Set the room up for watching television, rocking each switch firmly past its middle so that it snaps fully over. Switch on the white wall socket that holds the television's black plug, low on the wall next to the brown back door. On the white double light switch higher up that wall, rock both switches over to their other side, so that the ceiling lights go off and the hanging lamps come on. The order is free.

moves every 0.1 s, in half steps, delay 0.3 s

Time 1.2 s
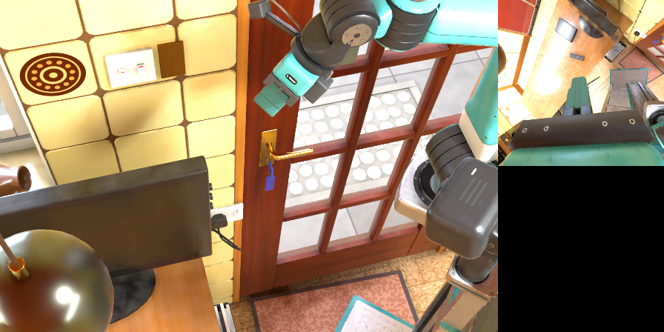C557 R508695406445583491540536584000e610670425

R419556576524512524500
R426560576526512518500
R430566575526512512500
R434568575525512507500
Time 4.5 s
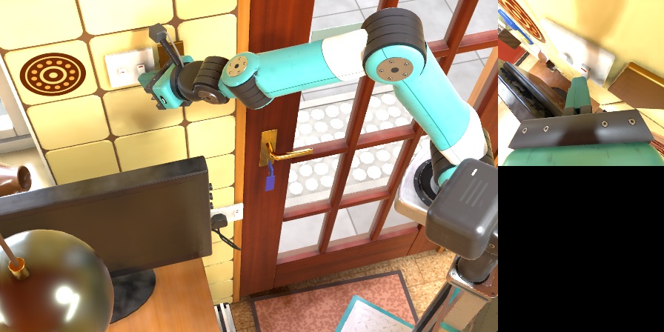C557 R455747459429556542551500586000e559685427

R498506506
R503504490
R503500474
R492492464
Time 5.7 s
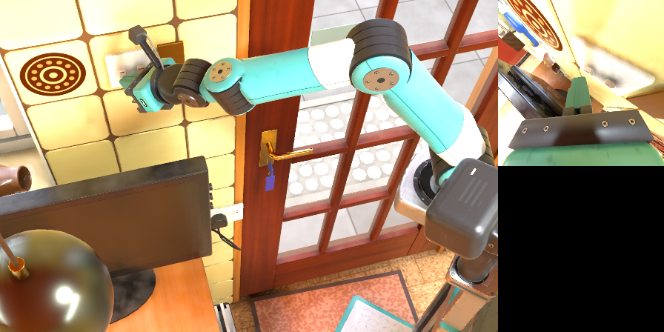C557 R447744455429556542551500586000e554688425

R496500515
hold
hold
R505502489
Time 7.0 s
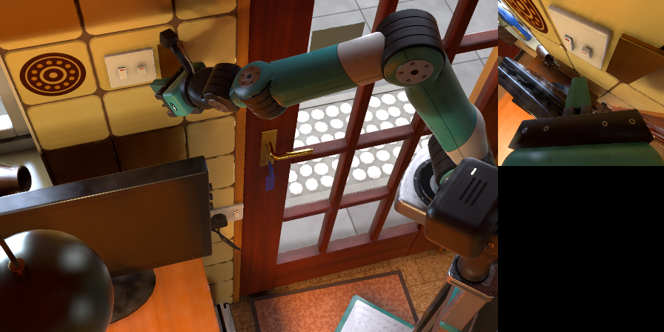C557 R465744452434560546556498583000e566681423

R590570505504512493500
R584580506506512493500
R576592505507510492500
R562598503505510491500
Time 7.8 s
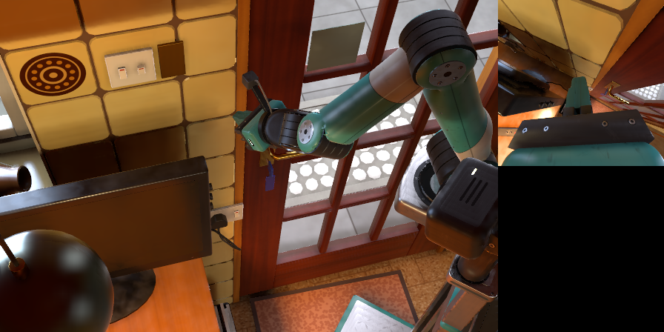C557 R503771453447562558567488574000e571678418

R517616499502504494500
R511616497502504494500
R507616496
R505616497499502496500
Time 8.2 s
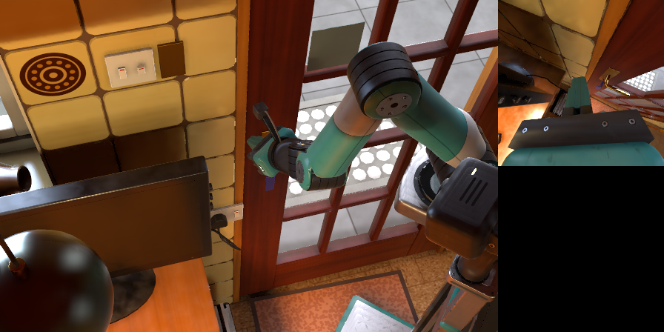C557 R510793453454563562569483570000e552691412

R502614499499502498500
R500612500498502499500
R498616499498502501500
R498612501497502503500
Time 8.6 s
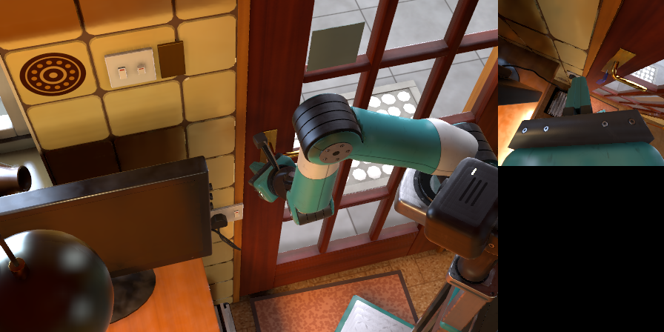C557 R512817452457564563570480568000e534714406

R494616505496500505500
R494614507496500505500
R495610509494500505500
R494614513494500507500
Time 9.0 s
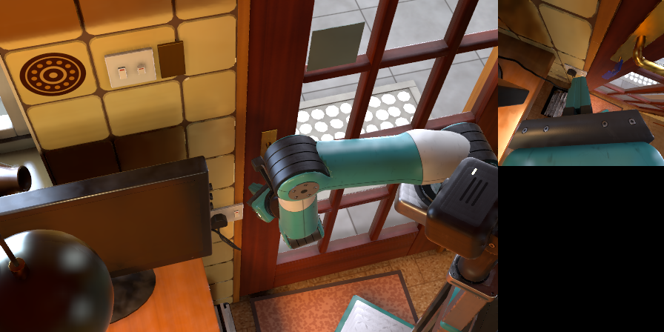C557 R511841452458565563572481567000e524739403

R493614517493500508500
R492614519493500510500
R494608521492500512500
R495604524494500513500
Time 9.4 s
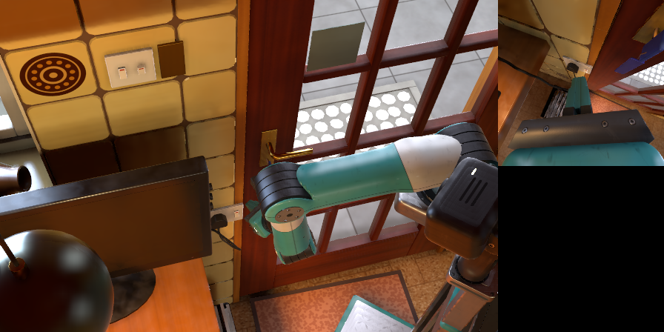C557 R510864455455565561572486568000e522763406

R496590520495500511500
R496566513495500509500
R498536508
hold
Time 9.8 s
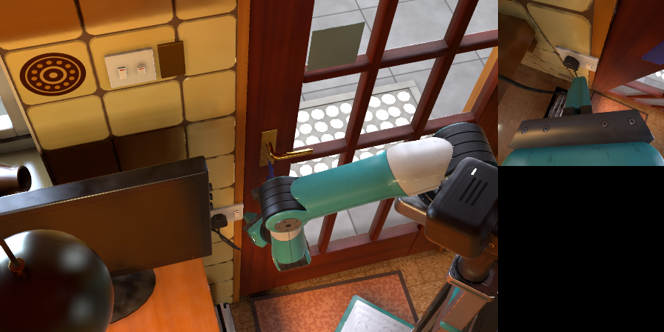C557 R508887459450564559573495568000e525786413

R498500499
hold
hold
R500506500e499506502
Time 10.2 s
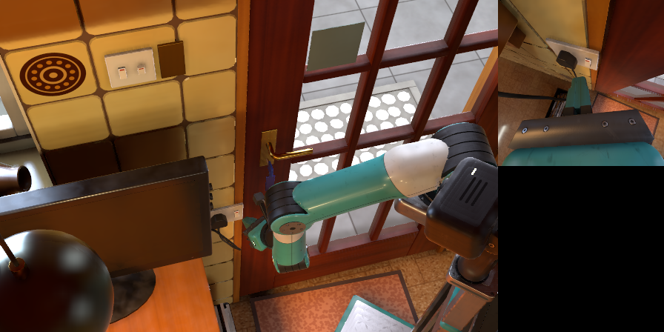C557 R508896461448563558574499568000e528795417

R500514500e499514502
R500516500e499516502
hold
hold
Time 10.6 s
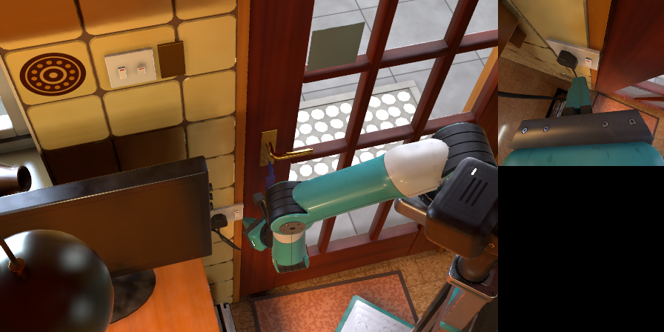C557 R508897461448563557574500568000e528795417

hold
hold
R496518507500490500500
R490538514498478499500
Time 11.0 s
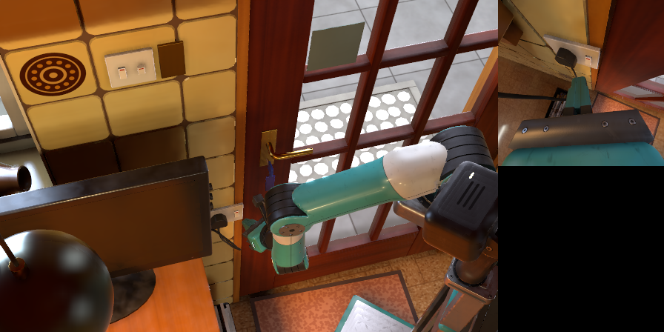C557 R508899461448563557574500568000e528797417

R486558521498468499500
R481560522499464502500
R486546527499472502500
R489528530500484500500
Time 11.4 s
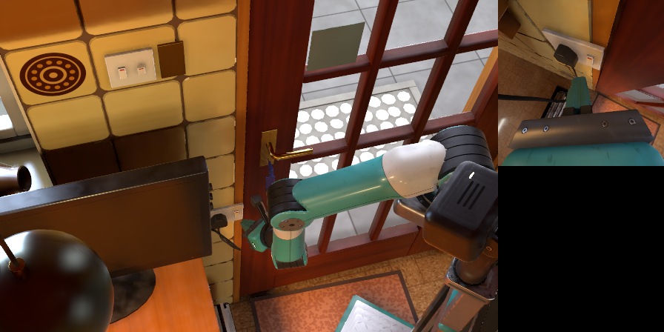C557 R506904463442563551566500575000e529800421

R491512524500494500500
R494506519
R496504513
R497504512
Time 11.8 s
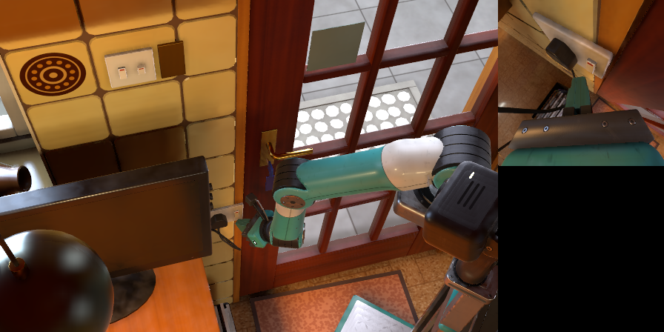C557 R503912468434563542553500585000e533805438

R499506510
R499506510
R499508512
R499508512
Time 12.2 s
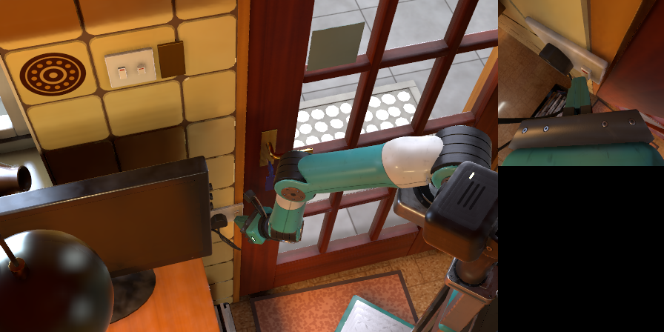C557 R502913471434563541553500585000e534806443

hold
hold
hold
R510494488
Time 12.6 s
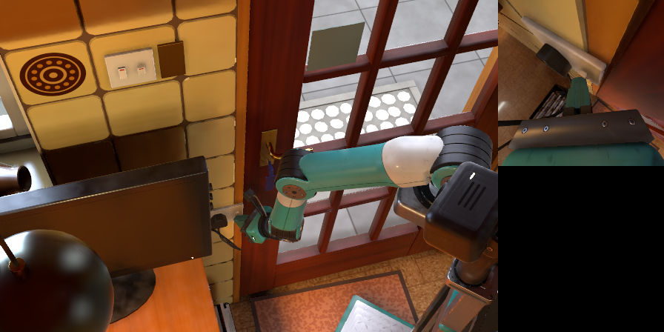C557 R502914472433562541552500585000e535806444

R521482464499502498520
R535460444
R542448435500502500540
R544442436500502500538
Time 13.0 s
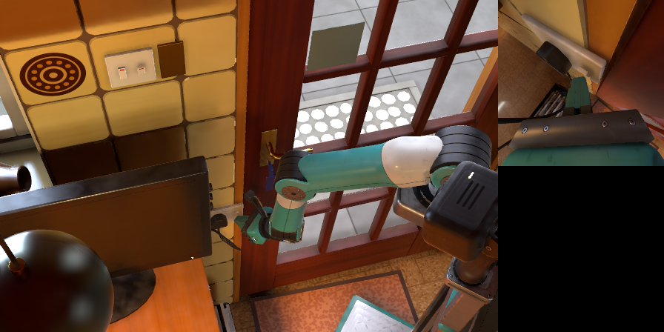C557 R504913470434563541553500585000e534806443

R537446446500500500540
R528456462502500501536
R518470474501500502500
R508486488
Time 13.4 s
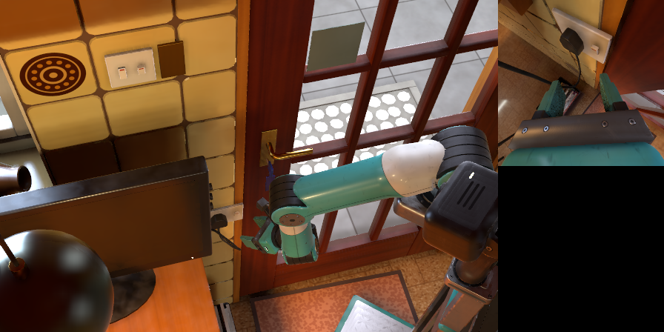C557 R512903458434564541553500585069e530802425

hold
hold
hold
hold
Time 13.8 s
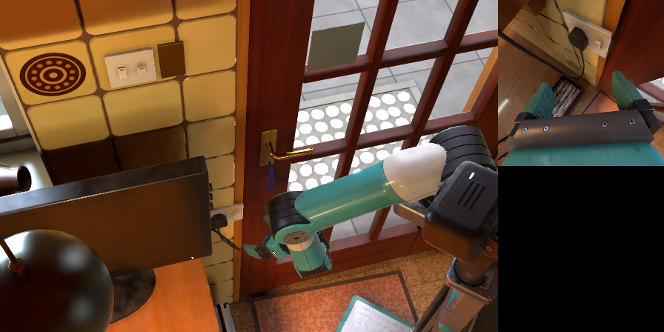C557 R515898453434563541553501585094e530800414

hold
hold
hold
hold
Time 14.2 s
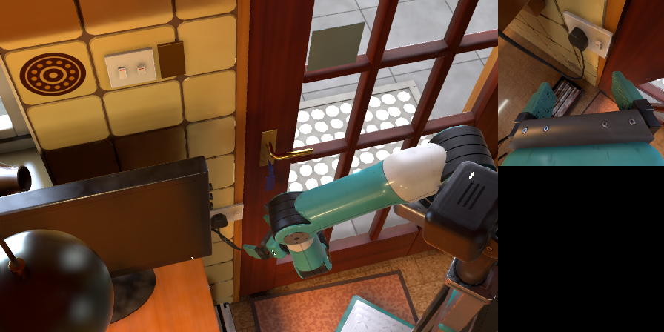C557 R515898453434563541553501585094e530800414

hold
hold
hold
hold
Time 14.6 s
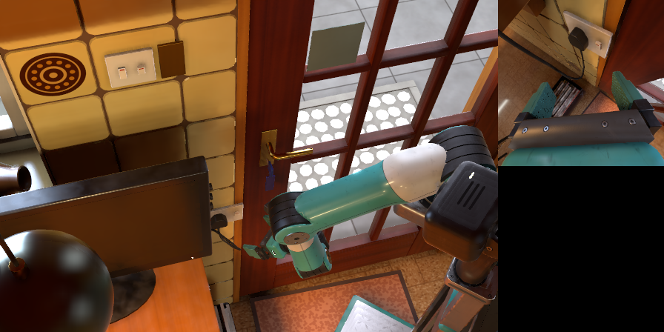C557 R515898453434563541553501585094e530801414

done
